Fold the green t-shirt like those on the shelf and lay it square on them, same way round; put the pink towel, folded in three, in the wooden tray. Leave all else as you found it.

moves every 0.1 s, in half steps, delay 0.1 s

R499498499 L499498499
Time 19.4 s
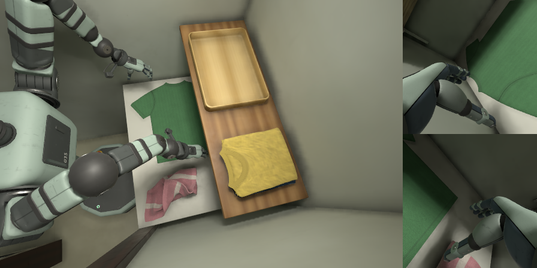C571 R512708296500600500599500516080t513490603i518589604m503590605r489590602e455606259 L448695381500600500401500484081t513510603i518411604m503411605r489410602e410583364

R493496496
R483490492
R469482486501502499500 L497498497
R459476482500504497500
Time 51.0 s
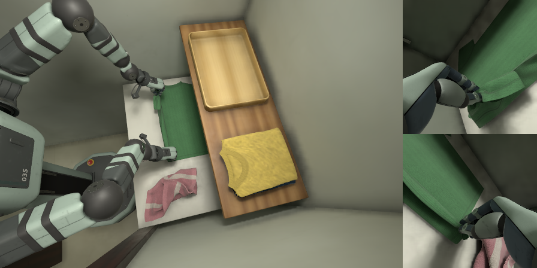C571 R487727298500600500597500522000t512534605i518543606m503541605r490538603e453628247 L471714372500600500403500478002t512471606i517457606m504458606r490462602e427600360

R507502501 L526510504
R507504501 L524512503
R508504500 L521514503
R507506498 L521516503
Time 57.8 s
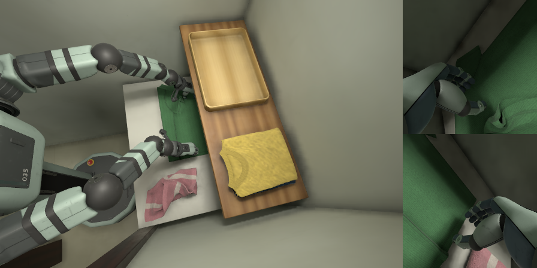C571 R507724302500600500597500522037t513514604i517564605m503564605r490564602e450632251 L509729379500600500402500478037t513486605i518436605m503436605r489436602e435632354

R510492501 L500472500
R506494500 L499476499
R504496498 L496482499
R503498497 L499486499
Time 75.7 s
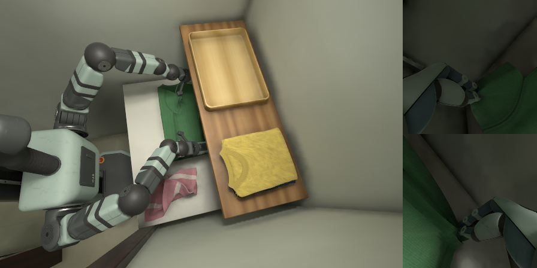C571 R532730308527596506594473522000t512530605i519539604m503540605r490538602e465658246 L522714385532594507408533478000t511469606i519461605m502461606r489462602e429637357

R494494497501500499500 L490492496501500499500
R491494495 L486488495
R491492495501500499500 L483486492501502499500
R488492495501500496500 L478484491
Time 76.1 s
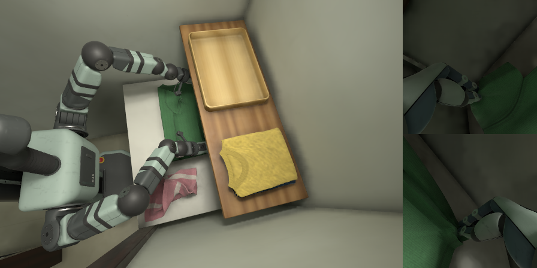C571 R531729308528596507593472521000t512530605i519539604m503540605r490538602e465657246 L520712385533594508408534479000t511469606i519461605m502461606r489462602e426635357

R487492496 L473484492500500497500
R486492495501500496500 L470484492501500496500
R487490494501500496500 L470486492
R487492494501500496500 L471488490501500499500
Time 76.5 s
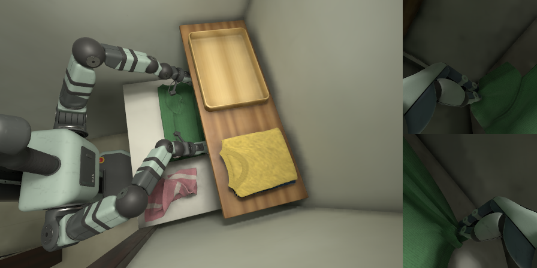C571 R528727307530595507593469521000t512530605i519539604m503540605r490538602e464655245 L515710384535593508409536479000t511469606i519461605m502461606r489462602e422632357

R487496496501500496500 L470492489501500499500
R487496496 L468496490
R486498495501500499500 L468498490
R488498495 L468500490
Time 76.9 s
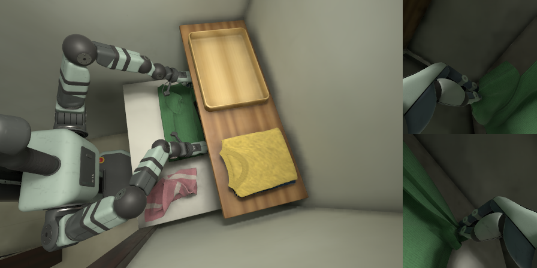C571 R526726306533594508592466521000t512530605i519539604m503540605r490538602e463653244 L508709382536593509409537480000t511469606i519461605m502461606r489462602e416629356

R488500495 L470502492
R490500496 L470508492499500501500
R490502496 L470510492
R490504496 L473510492
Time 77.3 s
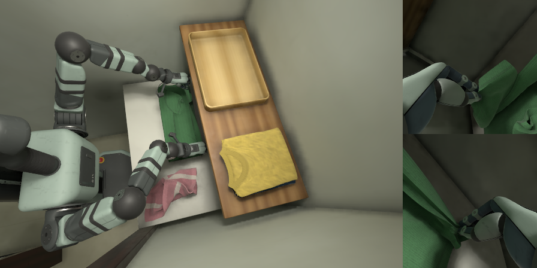C571 R524727306533594508592466521000t512530605i519539605m503540605r490538602e463653244 L501710380535593508409536480000t511469606i519461605m502461606r489462602e412627356

R488502495 L473512492500500503500
R488502495 L473514492
R491502495 L473514492
R493504496 L473514492
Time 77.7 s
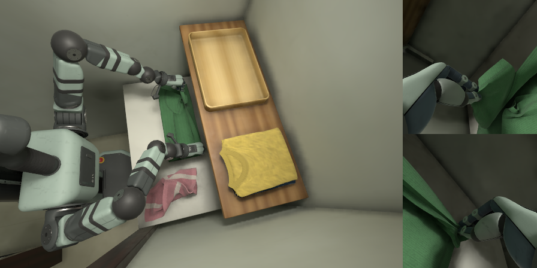C571 R522728305533594508592466521000t512530605i519539605m503540605r490538602e463652244 L496714379534594508409535480000t511469606i519461605m502461606r489462602e410627357

R490504496 L474516493499500501500
R490506496 L474518493
R491504498 L475518491
R493506496 L477520493
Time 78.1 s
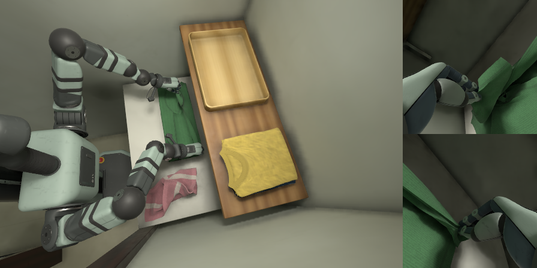C571 R520729305533594508592466521000t512530605i519539605m503540605r490538602e463653244 L490718378534594508408534479000t511469606i519461605m502461606r489462602e409627359

R493506496 L478520494
R493508496 L480522493
R493508496 L481522494
R493508496 L481524494
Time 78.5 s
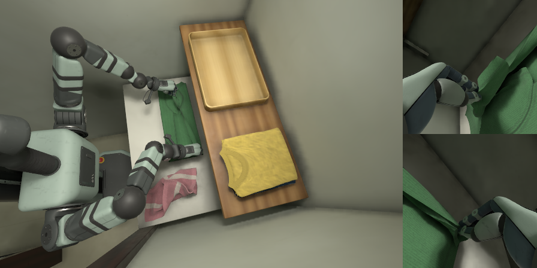C571 R519731305533594508592466521000t512530605i519539605m503540605r490538602e463653245 L486723377533594508408534479000t511469606i519461605m502461606r489462602e409629362

R493506496 L483524495
R494506497 L486522495
R496506496 L488518495
R497504497 L490514496
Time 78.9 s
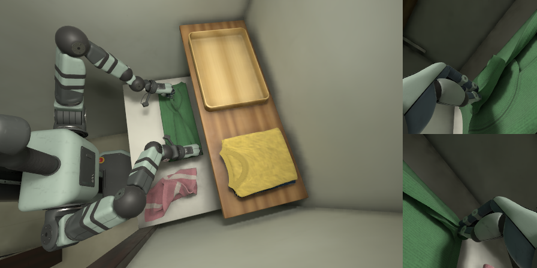C571 R518733305533594508592466521000t512530605i519539605m503540605r490538602e463654245 L483728376533594508408534479000t511469606i519461605m502461606r489462602e410631365

R497502497 L493510496
hold
hold
hold
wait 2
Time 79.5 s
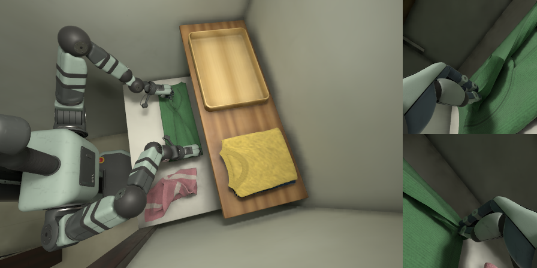C571 R518733305533594508592466521000t512530605i519539605m503540605r490538602e463654245 L483730376533594508408534479000t511469606i519461605m502461606r489462602e410632367

R500498500 L500498500
hold
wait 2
L501496499
R499496499 L506490500
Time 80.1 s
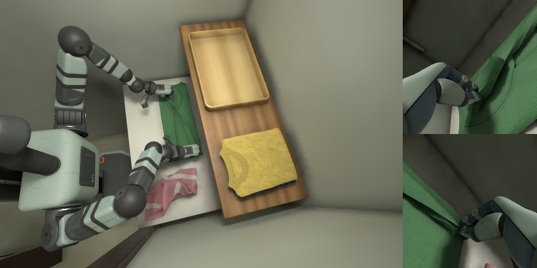C571 R518733305533594508592466521000t512530605i519539605m503540605r490538602e463654245 L483730376533594508408534479000t511469606i519461605m502461606r489462602e410632367

L508486500
R501494499 L511482502
R503494497 L516478503
R504494498 L519476503
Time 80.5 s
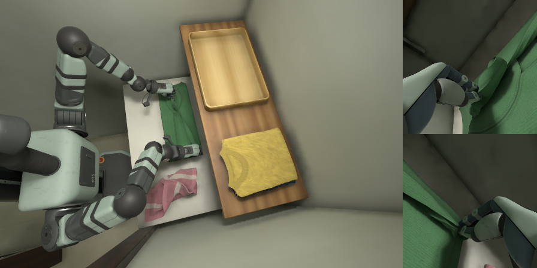C571 R518732305533594508592466521000t512530605i519539605m503540605r490538602e463654245 L485727377533594508408534479000t511469606i519461605m502461606r489462602e410631365

R504494498 L521476503
R503494500499500499500 L523476504
R503494500 L524478503
R504494498 L526480504
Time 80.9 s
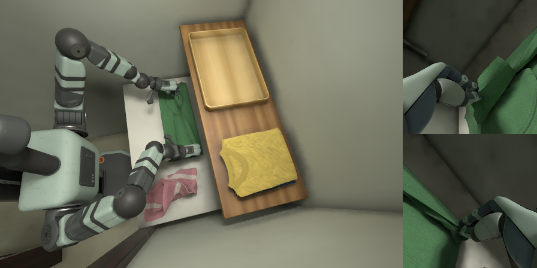C571 R519731305533594507592466521000t512530605i519539605m503540605r490538602e463654245 L491722378533594508408534479000t511469606i519461605m502461606r489462602e411629361

R506494500 L527484506
R506494500 L527486506
R506496500 L527488506
R506496500 L527488506
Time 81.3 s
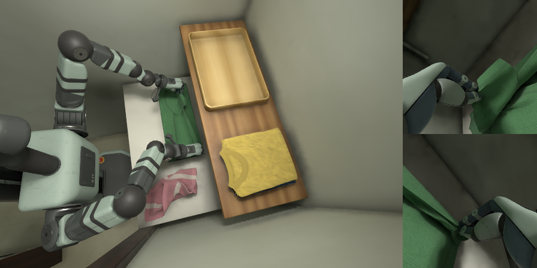C571 R521730305533594507592466521000t512530605i519539605m503540605r490538602e463654245 L497719379533594508408534479000t511469606i519461605m502461606r489462602e413629359

R506496500 L527488506
R506496500 L527490506
R506496500 L530490505
R507498501 L530492505
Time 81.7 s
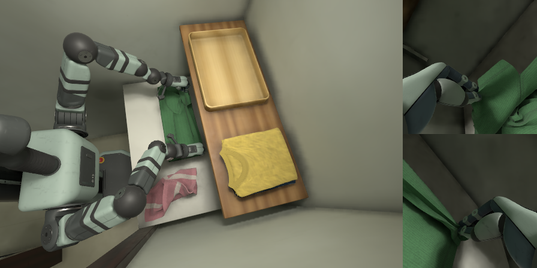C571 R523730306533594507592466521000t512530605i519539605m503540605r490538602e463654245 L504717381533594507408534479000t511469606i519461605m502461606r489462602e418631358

R508498500 L529494504
R508498500 L529496504
R510500501 L527502506
R511502502 L527508506
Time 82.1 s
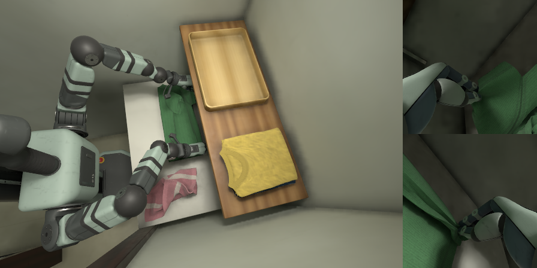C571 R525730306533594507592466521000t512530605i519539605m503540605r490538602e463654245 L510716382533594508408534479000t511469606i519461605m502461606r489462602e421632358

R513504501 L526514504
R510506501 L521516503
R503502500 L503510500
R494498497 L483504495501498499500
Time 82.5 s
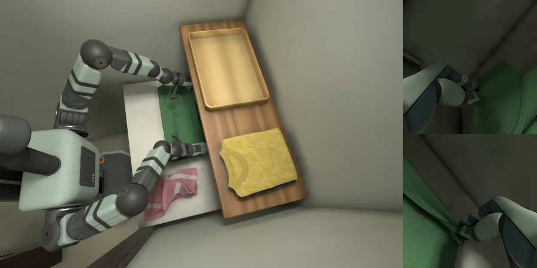C571 R527731307533594507592466521000t512530605i519539605m503540605r490538602e464656246 L515720384533594507408534479000t511469606i519461605m502461606r489462602e426636359

R488496495501500499500e505504494 L470500492
R488496495 L467498489
R490498493 L468498490
R488498495 L467500492
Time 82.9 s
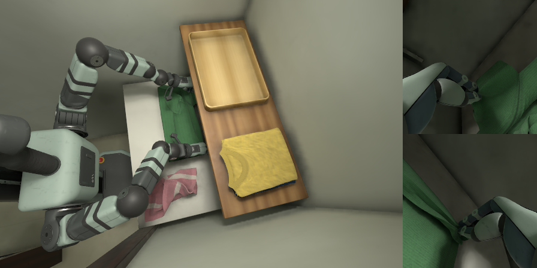C571 R525731306534594508591465521000t512530605i519539605m503540605r490538602e465656245 L509720382534594508409535479000t511469606i519461605m502461606r489462602e423634359

R489498498 L465500491
R490498496 L467500489
R490498496 L468502490
R490498496 L468506490
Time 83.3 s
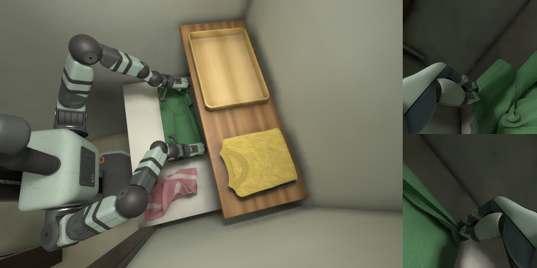C571 R523731306534594508591465521000t512530605i519539605m503540605r490538602e464655245 L502721381534594508409535479000t511469606i519461605m502461606r489462602e419632359

R490500496 L468510490
R490502496 L470512492
R491502495 L471512493
R491502495 L473514492
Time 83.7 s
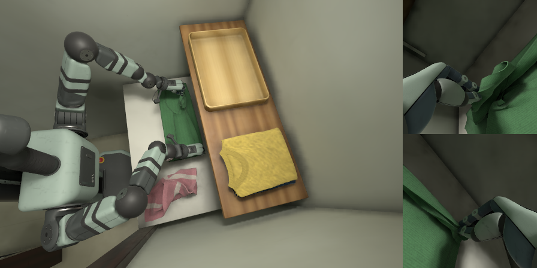C571 R521731305534594508591465521000t512530605i519539605m503540605r490538602e464655245 L496724379534594508409535479000t511469606i519461605m502461606r489462602e416631361

R491504495 L474518490
R491506498 L477520493
R491506498 L480518495499500501500
R493504496 L483516495
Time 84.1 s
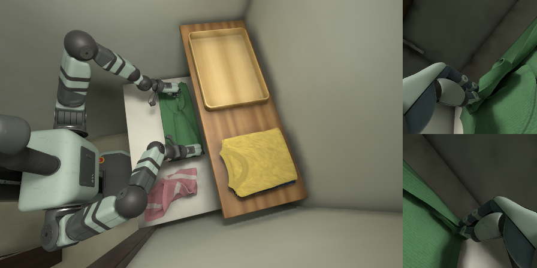C571 R520733305534594508591465521000t512530605i519539605m503540605r490538602e464655245 L491728378533594508409534479000t511469606i519461605m502461606r489462602e415632363

R494504497 L488512495
L491508495
R497500497 L494504497
hold
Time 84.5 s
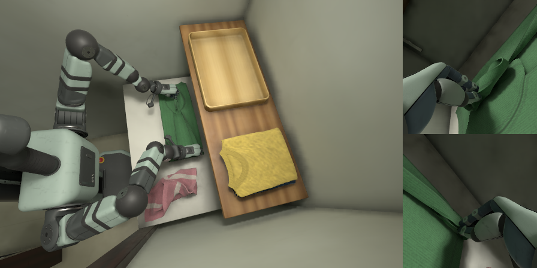C571 R519733305534594508591465521000t512530605i519539605m503540605r490538602e464655245 L489731377533594508408534479000t511469606i519461605m502461606r489462602e416633365

hold
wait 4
R500500497497500506500 L493500496499500504500
R500502497498500511500 L488500495499502510500
R500500497498500514500 L487500494498502514500
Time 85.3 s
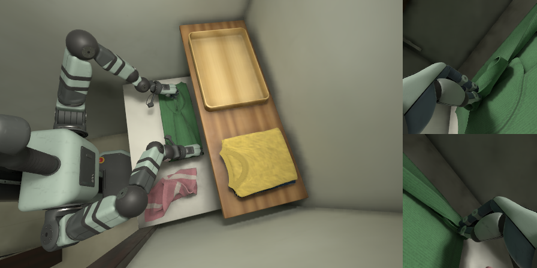C571 R519734305531595507592468521000t512530605i519539605m503540605r490538602e464655245 L488731377531595507408532479000t511469606i519461605m502461606r489462602e416633363

R499500499496500513500 L488500495496500513500
R499500499499500507500 L491500498
R499500499500500503500 L496500499500500503500
hold
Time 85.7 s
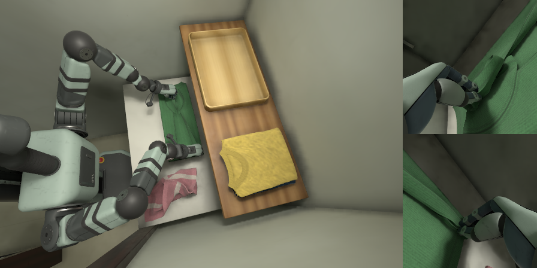C571 R519734305524597505595476522000t512530605i519539605m503540605r490538602e465655244 L486731377524597505405525479000t511469606i519461605m502461606r489462602e416631361

hold
hold
R497500497499500501500 L497498497499500501500i497510495
R494500497499500504500t502517494i498494497m500498498r499503500 L493498496499500504500t503482493i498506497m501502498r500497500
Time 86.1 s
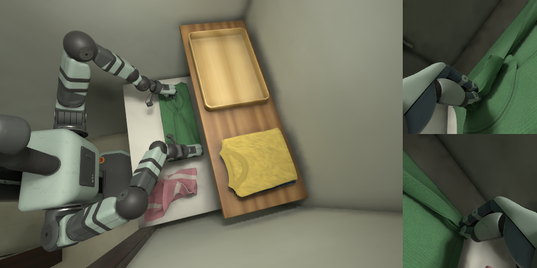C571 R519734305523597505595477522000t512530605i519539605m503540605r490538602e465655244 L486731377523597505405524479000t511469606i519461605m502461606r489462602e416631361

R493500496499500507500t501504498i499505501m500509500r499513502 L490498496499500507500t502497498i499494501m501492500r499488501
R491498495499500510500t501491499i499517501m500520502r499518500 L488498495499500510500t502511499i500482501m501481500r499480501
R488500495496500513500t501487499i499519500m501515500r500518500 L488498492496500513500t502516500i499483500m501480500r500480500
R488500495497500516500t500486500i498519499m501513499r501513499 L487498491495500514500t501517500i498481499m501484499
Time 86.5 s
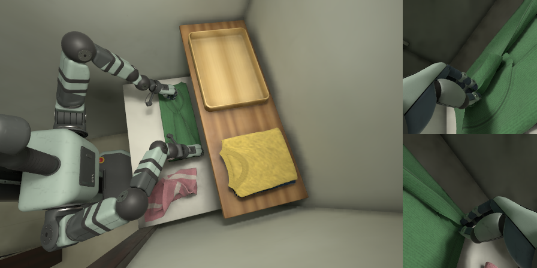C571 R517735304516599503596484522015t513525604i518552606m503554606r489554603e465655243 L484732376516599504404516478016t513475605i518447606m503446606r489445603e416629358

R487500496497500516500t500492500i499509499m500506499 L485498492497500516500t500509500i499490500r501493499
R487498496497500516500t500497500i500503500 L485498492497500516500t500503500i500495500m501497500
R487498496 L484498491498500511500
R487498494499500504500i500499500 L483498492i500501500
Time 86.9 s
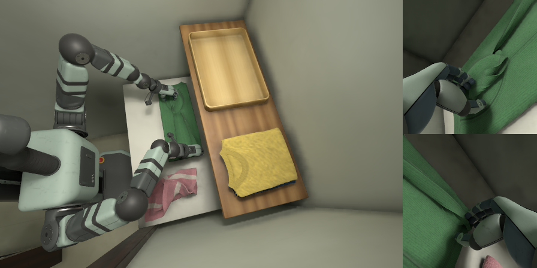C571 R515735304505600501597494522030t513518604i518561605m503560605r490561602e465655243 L481732375506600501403506478034t513484605i518437605m504438605r489438602e416628355

R486498495i500499500 L483498492500500503500t500499500
R486498495500500503500 L481498491
R488500495500500503500 L483498492499500501500
R488500495500500503500 L483498492499500501500
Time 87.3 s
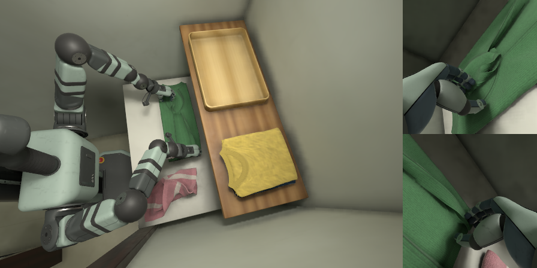C571 R512735303503600501597497522030t513518604i518561605m503560605r490561602e464653242 L477732373504600501403504478033t513483605i517438605m504438605r489438602e414626354

R487498496t500501500 L483498492500500503500
R486498495499500501500 L483498492500500503500
R487498494499500504500 L482498490
R486498495 L484498491500500503500
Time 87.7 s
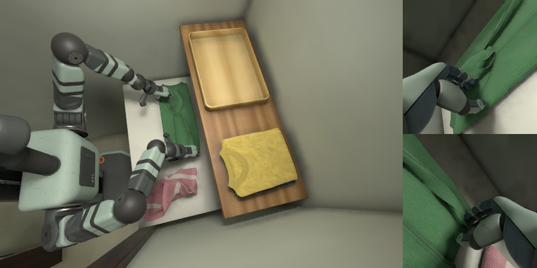C571 R509735302501600500597499523029t513518604i518560605m503560605r490561602e464653241 L473732372502600500403502478033t513483605i517438605m504438605r489438602e412625353

R486496495 L484496491
R484494494 L484496491499500501500
R484490494 L487492491
R487488496 L487488491
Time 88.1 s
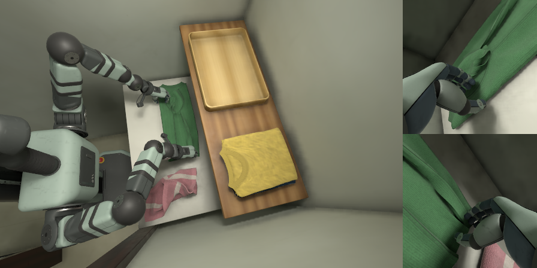C571 R506733302501600500597499523029t513519604i518560605m503560605r490561602e463651240 L470731370500600500403500478033t513483605i517438605m504438605r489438602e410624352

R488486495 L490486491
R490484493 L491486492e496494483
R491482495 L493486493e500492476
R491484495 L493484493e501492474
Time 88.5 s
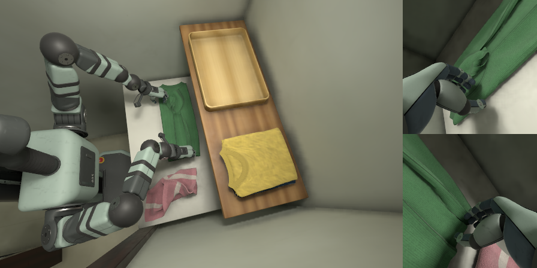C571 R504730301501600500597499523029t513519604i518560605m503560605r490561602e462649239 L468728369500600500402500478033t513483605i517438605m504438605r489438602e408622348

R493482496 L494484495e503492476
R493482496 L495484493e503494476
R493482496 L497484495e503496476
R493484496 L497484495e503496476
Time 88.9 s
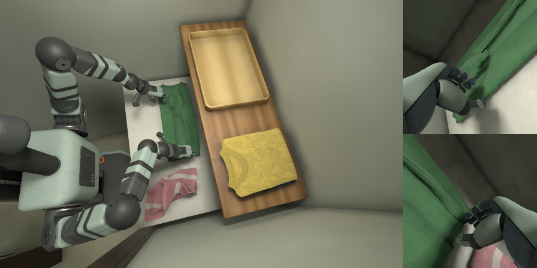C571 R503727301501600500597499523029t513519604i518560605m503560605r490561602e461646238 L467725368500600500402500478033t513483605i517438605m504438605r489438602e408621342

R494484497 L498486496e504496477
R494486497 L498488496e506498481
R496490496 L498490496e509498481
R497492497 Le509500484
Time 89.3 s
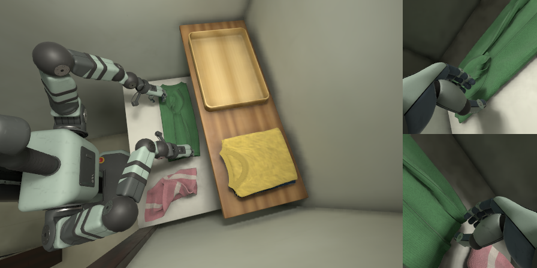C571 R502724300501600500597499523029t513519604i518560605m503560605r490561602e460645237 L467723367500600500402500478033t513483605i517438605m504438605r489438602e408620338

L497496497
hold
L499498499
hold
hold
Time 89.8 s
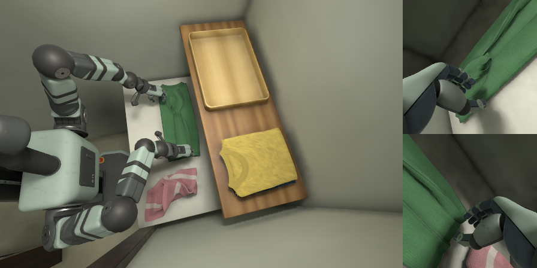C571 R502724300501600500597499523029t513519604i518560605m503560605r490561602e459645237 L467722367500600500402500478033t513483605i517438605m504438605r489438602e408620337

hold
R497500497e509500502 L499500499e515494508
Re513496504 Le522486512
R500502497e513490506 Le525484517
Re510488509 Le525482520
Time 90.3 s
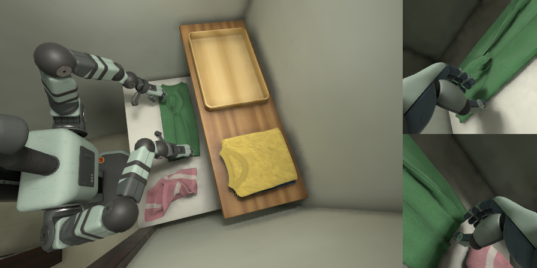C571 R502724300501600500597499523029t513519604i518560605m503560605r490561602e461644238 L467722367500600500402500478033t513483605i517438605m504438605r489438602e410618338

R499500499e512486511 Le530480521
Re512484511 Le532480524
R499500499500500500500e512484511 Le533480526
Re513484509 Le533482526
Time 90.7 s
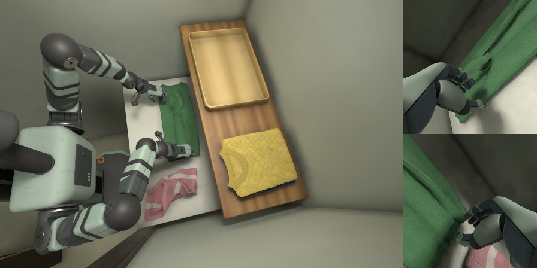C571 R502724300500600500597500523029t513519604i518560605m503560605r490561602e464639240 L467723367500600500402500478033t513483605i517438605m504438605r489438602e418613344

R499498499e513486509 L497498497e532484524
Re510486509 Le530486521
Re509488508 Le525490520
Re507490507 L499498499e521492516
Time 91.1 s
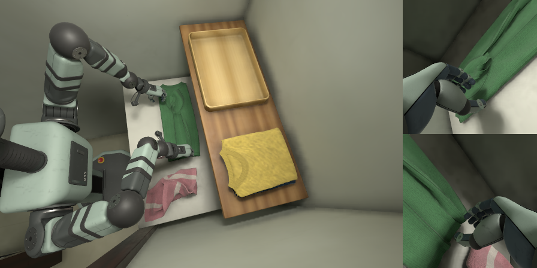C571 R502724300500600500597500522029t513519604i518560605m503560605r490561602e466636242 L467723367500600500402500478033t513483605i517438605m504438605r489438602e424610349

R497498497e506494505 L499496499e516494512
Re504496504 Le510496507
hold
hold
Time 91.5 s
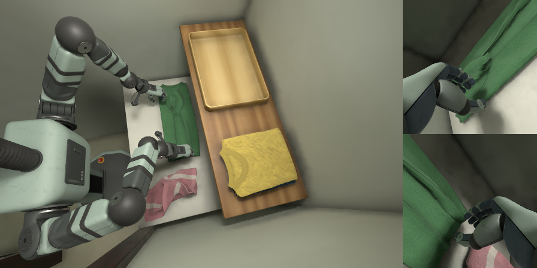C571 R502724300500600500597500522029t513519604i518560605m503560605r490561602e466635242 L467722367500600500402500478033t513483605i517438605m504438605r489438602e426609351

hold
R499496499
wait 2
R501498496 L501498496 B499501500
R505498491 L504498493 B498503500
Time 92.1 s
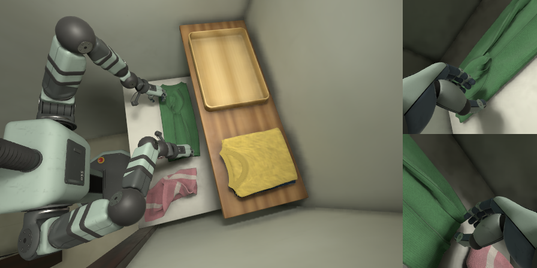C571 R502724300500600500597500522029t513519604i518560605m503560605r490561602e466635242 L467722367500600500402500478033t513483605i517438605m504438605r489438602e426609350

R508498488 L507498490 B497505500
R509498487 L509498487 B495507500
R512498484 L512498484 B494509500
R513498479 L513498479 B493511500
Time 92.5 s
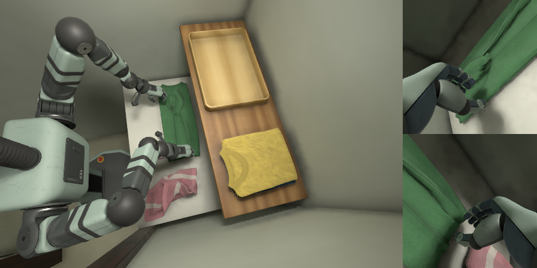C571 R502724300500600500597500522029t513519604i518560605m503560605r490561602e465635242 L467722367500600500402500478033t513483605i517438605m504438605r489438602e425609350

R514498478 L516498479 B493512500
R518498476 L518498476 B492512500
R518498476 L518498476 B492512500
R518498476 L518498476 B492512500
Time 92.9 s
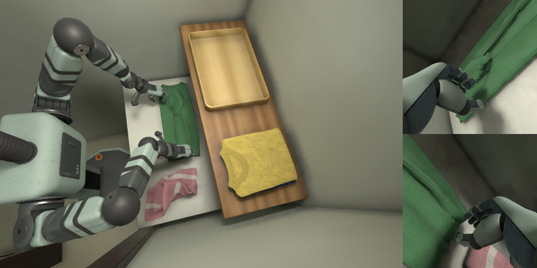C571 R502724300500600500597500522029t513519604i518560605m503560605r490561602e462634242 L467722367500600500402500478033t513483605i517438605m504438605r489438602e424609349

R517498478 L517498478 B492512499
R516498479 L514498481 B493511499
R513498482 L513498482 B494510500
R510500485 L510500485 B495508500
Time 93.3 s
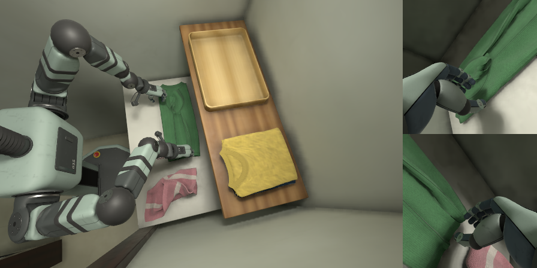C571 R502724300500600500597500522029t513519604i518560605m503560605r490561602e458634243 L467722367501600500402500478033t513483605i517438605m504438605r489438602e422610348

R509500487 L508500488 B496506500
R504498490 L505498491 B497504500
R501498493
hold
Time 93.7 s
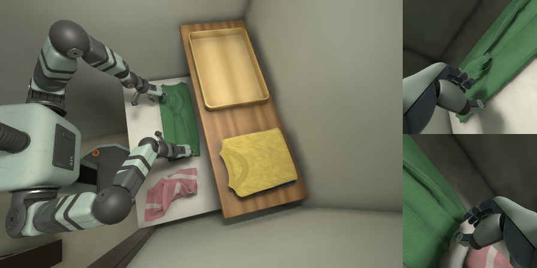C571 R502724300500600500597500522029t513519604i518560605m503560605r490561602e457634243 L467722367500600500402500478033t513483605i517438605m504438605r489438602e421610348

hold
hold
R497498500
hold
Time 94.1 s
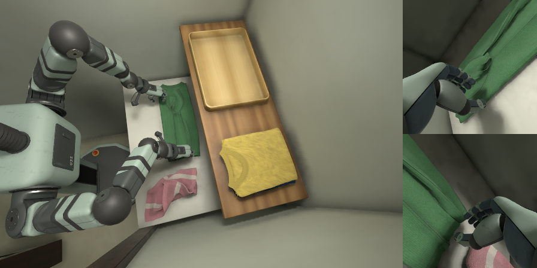C571 R502724300500600500598500522029t513519604i518560605m503560605r490561602e457634243 L467722367500600500402500478033t513483605i517438605m504438605r489438602e421610348

hold
hold
Re496496507
Re486480522
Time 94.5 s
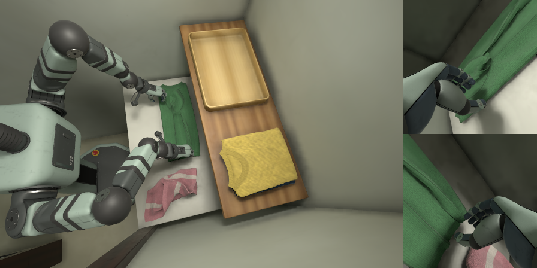C571 R502724300500600500597500522029t513519604i518560605m503560605r490561602e457634244 L467722367500600500402500478033t513483605i517438605m504438605r489438602e421610348

Re475466537
Re470464543
Re467470546
Re466474547
